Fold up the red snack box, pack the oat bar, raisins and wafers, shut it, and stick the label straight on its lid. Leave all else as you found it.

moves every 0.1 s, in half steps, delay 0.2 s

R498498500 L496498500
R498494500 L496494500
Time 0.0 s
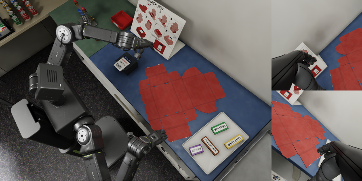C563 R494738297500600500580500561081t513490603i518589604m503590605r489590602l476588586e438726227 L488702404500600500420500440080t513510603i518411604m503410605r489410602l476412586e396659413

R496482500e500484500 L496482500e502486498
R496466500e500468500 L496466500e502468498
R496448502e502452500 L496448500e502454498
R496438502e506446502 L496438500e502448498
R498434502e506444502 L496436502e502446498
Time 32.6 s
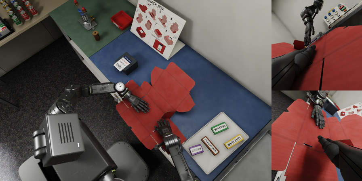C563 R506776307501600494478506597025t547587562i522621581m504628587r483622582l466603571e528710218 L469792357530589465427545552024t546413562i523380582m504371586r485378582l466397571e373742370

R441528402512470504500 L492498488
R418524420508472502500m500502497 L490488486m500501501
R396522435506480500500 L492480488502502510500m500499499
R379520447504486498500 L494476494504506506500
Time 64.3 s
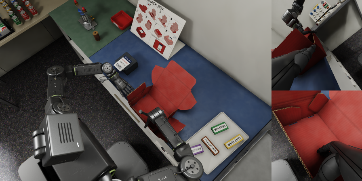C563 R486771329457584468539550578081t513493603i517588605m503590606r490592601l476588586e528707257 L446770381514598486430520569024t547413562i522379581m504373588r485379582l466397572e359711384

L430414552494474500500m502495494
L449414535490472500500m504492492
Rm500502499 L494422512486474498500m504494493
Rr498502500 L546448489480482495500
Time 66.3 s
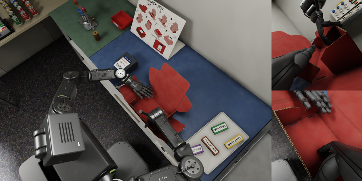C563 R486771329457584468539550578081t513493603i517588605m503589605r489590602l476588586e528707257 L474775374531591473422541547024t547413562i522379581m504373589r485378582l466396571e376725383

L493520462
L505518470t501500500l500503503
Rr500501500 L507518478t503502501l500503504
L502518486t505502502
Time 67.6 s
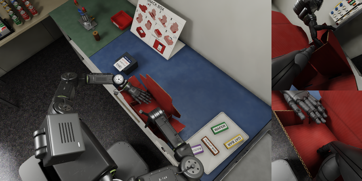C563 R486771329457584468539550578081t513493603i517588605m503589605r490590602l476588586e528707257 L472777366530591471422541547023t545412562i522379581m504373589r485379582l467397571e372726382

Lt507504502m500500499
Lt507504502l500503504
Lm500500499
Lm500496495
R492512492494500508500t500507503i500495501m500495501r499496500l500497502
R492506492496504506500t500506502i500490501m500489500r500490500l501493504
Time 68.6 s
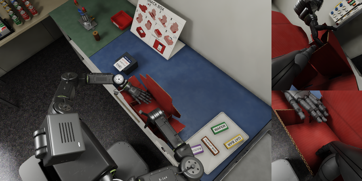C563 R485771328456584468539551577072t513497604i517580606m503582605r490583602l477583589e528707257 L472777366530591471422541547024t547413563i522379581m504374589r485379582l467396571e372726382

R506412490523486481500t501523494m500491499
R512408488525476477500t498475500i501507497m500497499r500494500l500496502e517442468 L494518496502500500500l500505505
R516412484525472475500t498466502e515448462 L496518496
R521424479527468477500t499474502i500507498m500501500e513452450 Lt505503501
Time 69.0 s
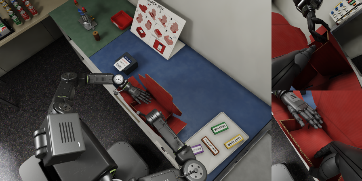C563 R485761327461589476543541580029t514531602i517568609m503577606r490582603l477582589e530703253 L472777366531591471422542546024t547413563i522379581m504374589r485379582l467397572e372726382

R527438471525466479500i500501499e512468434 L496518496
R533452463525464483500t500500499e508474420
R539462459524464485500t500501500 Lt504502501l499502502
R545470453524464485500 L496518496502500500500
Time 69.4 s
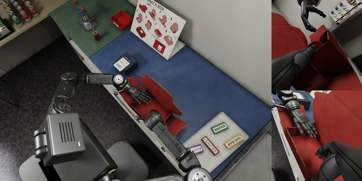C563 R489748324477596484532523592063t513501605i518577606m503577605r490577603l477578591e533695246 L472777366531591472422541546023t546413562i522379581m504374589r485379582l467399573e372726382

R551476451524464485500 Lt504502501
R557480450524464485500 Lt504503502l499502502
R562488448524464485500
R568494442524462487500 L498516498504500500500l500501502
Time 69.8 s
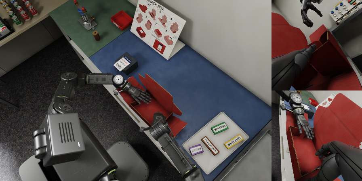C563 R497742317488599495514507599062t513502605i518576605m503576605r490577603l477578591e533692229 L472777366532591472422542546023t548413561i522379581m504374589r485379582l466399573e372726382

R572502438522462491500 Lt503503503
R574508434522460493500 Ll500501501
R576516430522460497500 Lt501502503l500503503
R578522428522460501500 Lt501502502
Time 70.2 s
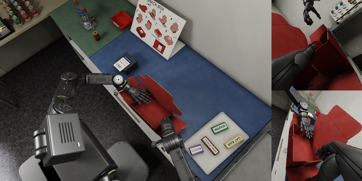C563 R508741308495600507492493599061t513502605i518576605m503576605r490577603l477578591e528691210 L473777366532591473422541546024t549413562i522379581m504374589r485379582l466396571e372725382

R576524426522460503500 L498518500l500500501
R572524428522460505500 Lt503503502
R562522436520464505500 L496516498502500500500l500501501
R545516453516472504500 L494516498502500500500l500501501
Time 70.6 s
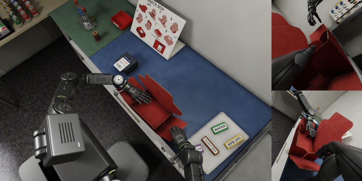C563 R521744297492598517470481594061t513502605i518576605m503576605r490577603l477578591e522692197 L473777366532591473421541546023t545412563i522379581m504373589r485379582l466397572e372726382

R529510469510480502500 Ll500501501
R514504484506490500500 Lm500500499l500502502
R504502494 Lt506503501
Lm500500499l499502503
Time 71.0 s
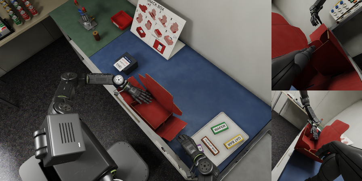C563 R530747288486596525455472585061t513502605i518576605m503576605r490577603l477578591e520693194 L473777366532591474421541546024t545413563i522379581m504373589r485379582l467396570e372725382

Lm500496495l499502502
Lt506503501
hold
Lt506503501l499502502
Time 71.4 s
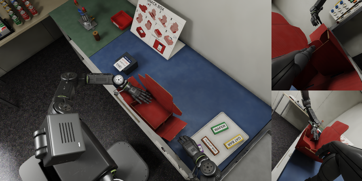C563 R530748287486596526454471584061t513502605i518576605m503576605r490577603l477578591e520694193 L473777366532591474421541546022t545413563i522379581m504376591r485379582l467396571e372725382

Ll499502503
R496498502 Lt506503501
Ll499502502
Lt506504501
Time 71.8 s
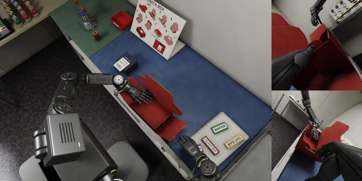C563 R530748287486596526454471584061t513502605i518576605m503576605r490577603l477578591e520694193 L473777366532591474421541546023t545413562i522379581m504374589r485379582l467397572e372725382

hold
L494516496
Lt505503502
Lt508504502
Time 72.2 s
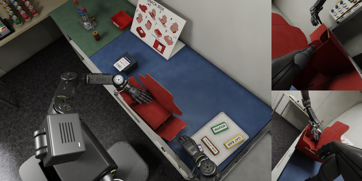C563 R530748287486596526454471584061t513502605i518576605m503576605r490577603l477578591e520694193 L473777366532591474421541546023t545413562i522379581m504374589r485379582l467397572e372725382

R498506504500498500500 Lt504502502
R500520510500496500500 Lt505503501
R503544518502492500500 Lt503502501
R507566528504488502500e527526549 Lt503502501
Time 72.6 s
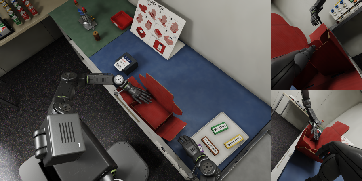C563 R530748287486596526454471584061t513502605i518576605m503576605r490577603l477578591e520694194 L473777366532591474421541546024t546413562i522379581m504374589r485379582l466397572e372725382

R501566540506484502500 Lt503502501
R491550552506482504500
R472512561508482504500 Lt502501502
R456476569508482504500
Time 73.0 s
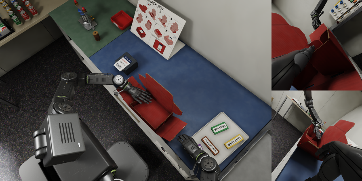C563 R531757291483595526449468580061t513502605i518576605m503576605r490577603l477578591e523697200 L473777366532591474421541546023t543412562i522379581m504374589r485379582l466397572e372725382

R446454572508486504500 Lt501501502l500502502
R442450574506490504500 Lt498500501
R442460572506494504500e517496544 Lt499501501l500501502
R444472566504496502500 Ll501502502
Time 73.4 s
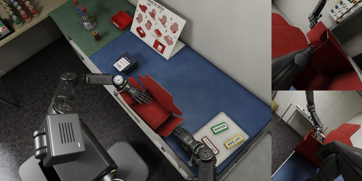C563 R525756302478593528442464573061t513502605i518576605m503576605r490577603l477578591e527700209 L473777366532591474421541546022t544412562i522379581m504373589r485379582l466398572e372725382

R442484562502496502500 Lt501501501l501502503
R444492560500496500500
R446502556m500502499 Lt502501502m500500499
R448512555 Ll501502502
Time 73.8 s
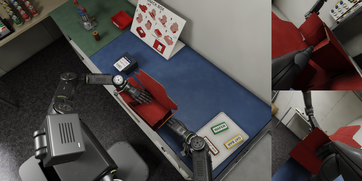C563 R516750313475592530441461570061t513502605i518576605m503575606r490577603l477578591e529700216 L473777366533591474421541546022t540411562i522379581m504373589r485379582l466398572e371725382

R453526549m500503500 Lt503502502m500500499l500500499
R457536545m500503500e505518548 Lt503502501m500496495l500499498
R461548537i500504500e503520546 Lt503502501l500498497
R469556533i500505500m500506500
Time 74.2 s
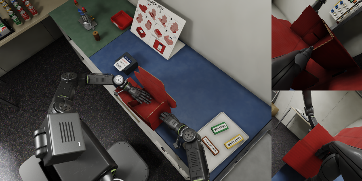C563 R508752322474592530440461569059t513502605i518573606m504574605r490577603l477578591e531702223 L473778366532591474421541546021t540411563i522379581m504376591r485379582l467399574e372726382

R477550525 Lt501500500
R486538516i500505499m499506500 Lt502500499
R492522508m499507500 Ll500500501
R496512502i500502500 Lt503500499
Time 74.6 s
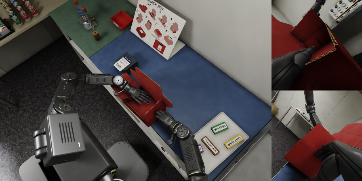C563 R503760327474592530440461569060t513502605i518574606m504574605r490576603l477578591e531706230 L472778366532591475421541547023t543413564i522379581m504374589r485379582l467397571e371726382

Ri500499500
Rm500500501
Ri500498500m500499501
Rm500498500 Ll500500499
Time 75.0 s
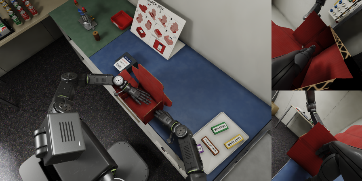C563 R502762328474592530440461570064t513502605i518578605m503581605r490576603l477578591e531707231 L472779366532591475421540547023t546413563i522379581m504374589r485379582l467397572e371726382

Rm500498500
Rm500498500
R500500498
R500500496m500499500
Ll500500501
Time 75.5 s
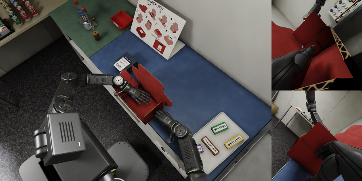C563 R502762328475592530440461570062t513502605i518576605m503578606r490576603l477578591e531707231 L472779366532591475421540547023t547413562i522379581m504374589r485379582l467397571e372726382

hold
hold
Li500503503m500496496r501502503l500501502
Li498505506m500503503r502511510l502505505
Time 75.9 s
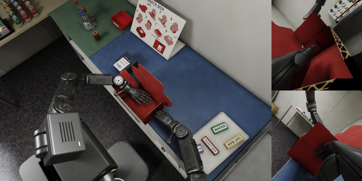C563 R503763328475592530440461570062t513502605i518576605m503576606r490576603l477578591e531708231 L472779366532591475421540547023t547413562i522379581m504374589r485379582l467397572e372726382

Lm499511511r503511510l504504505
Rm500500499 Li497511509m499512511r502512510l502504504
Li499511509m499513510r500513508l499510508
Li500512509m499514509r497513508l494511508
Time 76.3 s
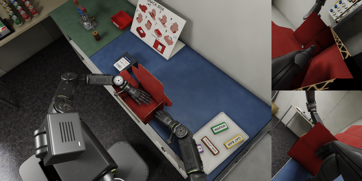C563 R503763328475592530440461570062t513502605i518576605m503576606r490576603l477578591e531708231 L472779366532591475421540547020t547413562i521383586m503377592r487387591l469401576e372726382

Li500513507m500514508r498514507l495512507
Rm501501500 Li500513507m500515507r499514505l496512506
Li499513506m500515506r501514505l497513505
Rm501501501 Li499514504m500515505r501514503l499512504
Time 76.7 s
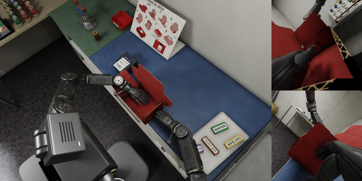C563 R503763328475592530440461570061t513502605i518576605m503576605r490576603l477578591e531708231 L472779366532591475421540547003t547413562i520399598m502395605r486403601l465412585e372726382

Rm500501501 Li499514504m500513503r502515502l502512503
Li499514503r502515501l503512502
Rm500501500 Li499514501m500505500r501515500l504512502
Li499514501m500504500r501514499l504511501
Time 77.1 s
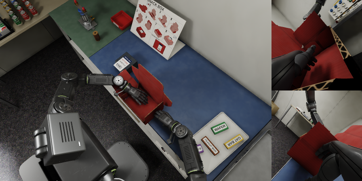C563 R503763328475592530440461570062t513502605i518576605m504576605r490576603l477578591e531708231 L472779366532591475421540547000t547413562i519417604m503414612r487422606l463428591e372726382

R498498498 Li500513500m500504500r501512498l505510500
R498492496500502500500 L498502500502500500500i500509499m500504499r501508498l504509499
R498484492500504500500m499501500 Lm500504499r501506498l503508499
R496474486500506500500 L496504500504500502500m500504499r500504498
